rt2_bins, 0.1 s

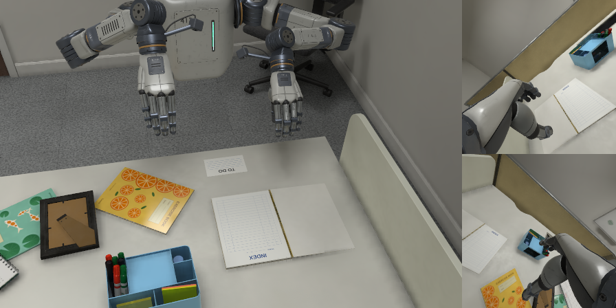R 515 -127 1113, 0 0 -100, 100 0 0, 96, tips 15 -12 123, 21 106 124, 4 106 125, -13 107 122, -28 104 102. L 473 156 1000, 24 -4 -97, -96 10 -24, 70, tips 15 -4 124, 21 -87 125, 4 -90 125, -12 -90 122, -28 -93 108. Camera 1342 -150 1760, -71 15 -69, 19 98 1

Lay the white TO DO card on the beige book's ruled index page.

0 128 128 128 128 128 128 0 128 128 128 128 128 128 128 128 128 128 128 128 128 128 128 129 119 116 128 121 125 99 128 126 128 128 130 128 128 126 128 128 131 128 129 125 128
